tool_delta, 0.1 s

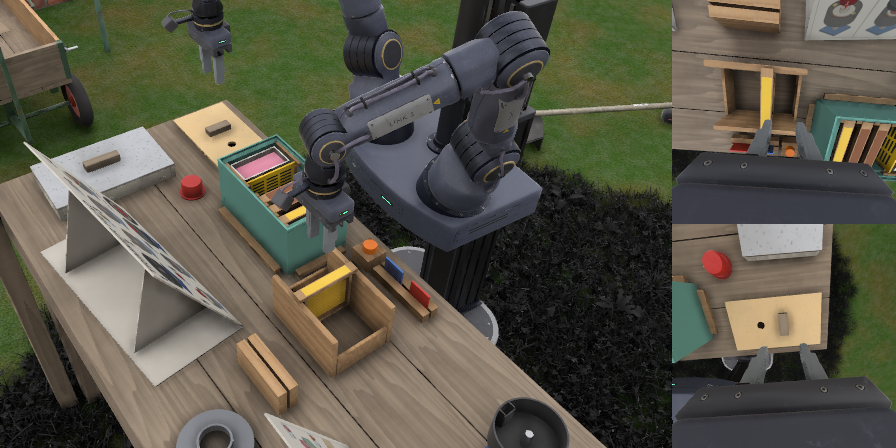R -242 866 1345, 0 100 0, -61 0 79, 45. L 12 863 828, 0 100 0, -61 0 79, 34. Base. Camera 1049, 3 71 71, 100 -4 0

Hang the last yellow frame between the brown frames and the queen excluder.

R500500500 L511469516500500500500 B500500500
